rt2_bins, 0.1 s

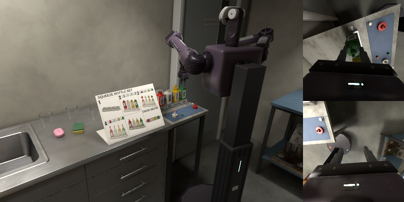R 402 -240 207, 0 0 -100, 26 -97 0, 64. L 541 11 154, 0 0 -100, -99 14 0, 38. Base. Camera -947 912 751, 85 -36 -39, -38 -92 1

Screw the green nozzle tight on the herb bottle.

0 128 128 128 128 128 128 106 128 128 128 128 128 128 133 128 128 128
